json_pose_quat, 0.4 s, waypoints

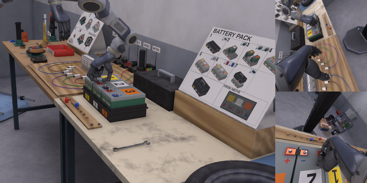R 482 -122 105, 0 0 -100, -89 45 0, 7, tips 17 31 106, 18 63 108, 6 43 74, -10 40 66, -22 39 60. L 420 270 251, -7 25 -97, -25 93 26, 85, tips 15 3 124, 21 -97 125, 4 -97 125, -12 -98 122, -27 -94 107. Base. Camera -90 -1344 534, 50 80 -32, 86 -51 6
{"right": {"position": [0.482, -0.122, 0.105], "rotation": [0.001, -0.522, 0.853, -0.001], "gripper": 0.007, "thumb": [0.017, 0.031, 0.106], "index": [0.018, 0.063, 0.108], "middle": [0.006, 0.043, 0.074], "ring": [-0.010, 0.040, 0.066], "little": [-0.022, 0.039, 0.060]}, "left": {"position": [0.420, 0.270, 0.251], "rotation": [0.017, 0.128, -0.983, -0.130], "gripper": 0.085, "thumb": [0.015, 0.003, 0.124], "index": [0.021, -0.097, 0.125], "middle": [0.004, -0.097, 0.125], "ring": [-0.012, -0.098, 0.122], "little": [-0.027, -0.094, 0.107]}, "base": [0.000, 0.000, 0.000]}

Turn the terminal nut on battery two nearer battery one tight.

{"right": {"position": [0.481, -0.119, 0.103], "rotation": [0.001, -0.652, 0.758, 0.000], "little": [-0.021, 0.039, 0.060]}, "left": {"position": [0.420, 0.271, 0.251], "rotation": [0.016, 0.128, -0.983, -0.129], "little": [-0.028, -0.097, 0.106]}}
